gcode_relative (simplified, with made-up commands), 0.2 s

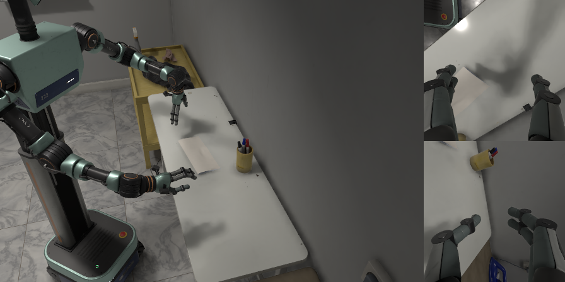R 709 -12 1070, 57 75 -34, 33 17 93, 47, tips 0 -33 145, 12 31 146, -12 32 146. L 370 503 968, -5 13 -99, -7 99 13, 126, tips 0 75 145, 12 -74 146, -12 -75 146. Camera 1213 -850 2046, -34 70 -62, 90 44 0

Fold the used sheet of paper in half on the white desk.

M2
